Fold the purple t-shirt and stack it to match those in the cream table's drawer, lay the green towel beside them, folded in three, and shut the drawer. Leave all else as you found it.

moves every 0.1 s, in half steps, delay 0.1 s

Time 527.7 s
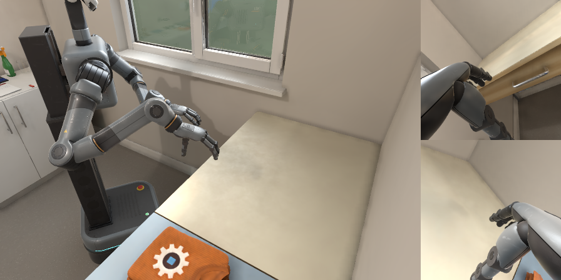C534 R488647449515599498598485491096t517487622i529604624m506606625r482607621e376640437 L468682549541590489413543523096t517513622i529393623m506393625r482393621e383649639

hold
hold
hold
hold
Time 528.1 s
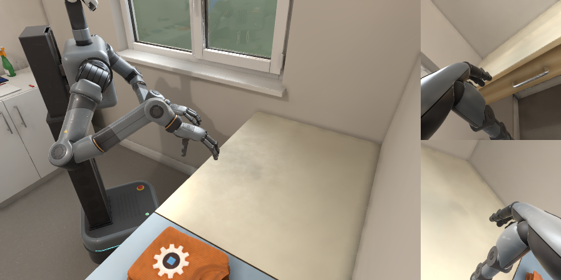C534 R488647449515599498598485490096t517487622i529604624m506606625r482607621e376640437 L468682549542590489413543523096t517513622i529393623m506393625r482393621e383649639

hold
hold
hold
hold
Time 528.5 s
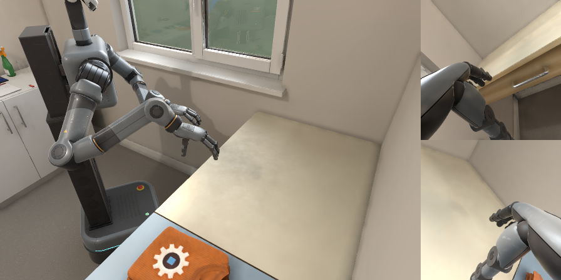C534 R488647449515599498598485490096t517487622i529604624m506606625r482607621e376640437 L468682549542590489413543523096t517513622i529393623m506393625r482393621e383649639

done
